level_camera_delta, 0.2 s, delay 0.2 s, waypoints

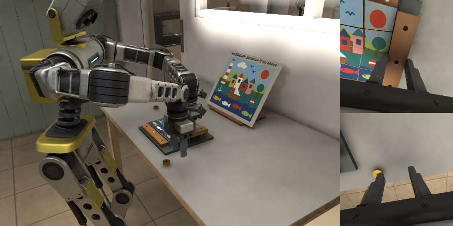R 7 514 808, 0 100 0, 50 0 -87, 45. L 52 540 983, 0 100 1, 49 0 -87, 33. Base. Camera 601, -2 42 91, 100 5 0

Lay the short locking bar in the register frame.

R500500500500501500500 L500510500500499501490 B500500500
